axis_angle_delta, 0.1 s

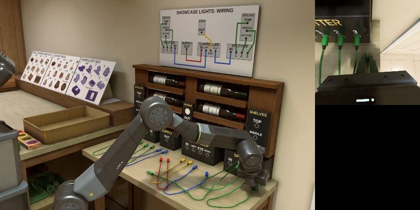R 666 -399 801, 52 5 -85, 10 -99 0, 11. Base. Camera -347 -797 1414, 70 66 -26, 69 -72 1

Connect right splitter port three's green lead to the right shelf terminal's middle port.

position: -1.1 0.1 2.9; rotation: -1.00 0.00 0.02 0.3; gripper: 0.0
base: 0.0 0.0 0.0
